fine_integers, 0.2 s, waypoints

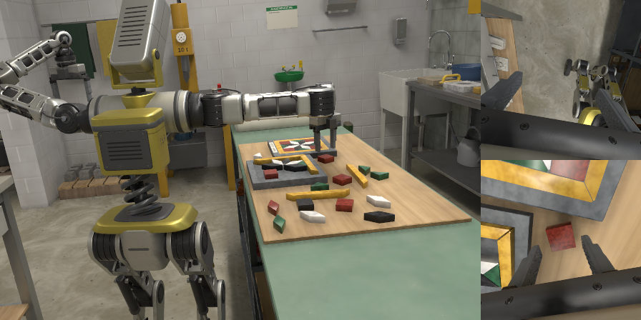R 363 -560 930, 0 1 -100, 57 -82 0, 60. L 281 339 1179, 0 0 -100, 0 -100 0, 110. Base. Camera -1105 -437 1368, 94 13 -31, 11 -99 -8
36310,-56035,92983,-29942,-9316,-50,6019,28108,33928,117904,31413,1,34,11000,0,0,0

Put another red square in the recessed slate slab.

36357,-56115,92983,-30004,-9304,-61,6019,28082,33911,117900,31417,2,32,11000,-1,2,1
